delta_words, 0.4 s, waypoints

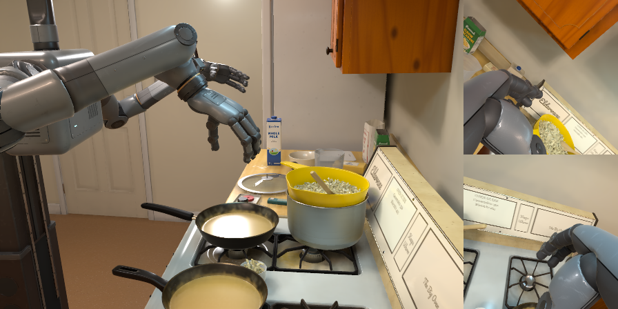R -3 223 828, 12 97 23, 87 1 -50, 77, tips 17 0 124, 28 93 125, 6 94 125, -17 94 121. L -12 134 1375, 33 24 -91, -91 -19 -38, 96, tips 17 13 122, 29 -106 123, 6 -107 125, -18 -107 121. Base. Camera 1507, -1 28 96, 100 3 0

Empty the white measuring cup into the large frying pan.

R right 24 down 151 away 58 tipnear 24 ccw 6 tipleft 11 open 1t500499500i500500500m500500500r500500500 L right 0 tipaway 0 B500500500
